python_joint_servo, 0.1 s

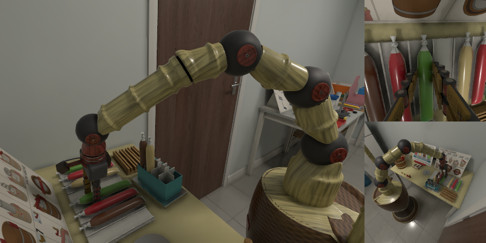R joints -19 33 27 66 -20 48 161, 754 175 45, 22 -20 -96, 74 -60 29, 29. Torso joints 84. Base. Camera 392 662 540, 15 -92 -37, -98 -19 7
arm.servo_j([-0.332, 0.574, 0.463, 1.152, -0.353, 0.832, 2.812])
arm.gripper.move(0.029)
torso.move(0.084)
base.move(0.000, 0.000, 0.000)

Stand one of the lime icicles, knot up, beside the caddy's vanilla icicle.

arm.servo_j([-0.324, 0.487, 0.459, 1.201, -0.314, 0.824, 2.764])
arm.gripper.move(0.000)
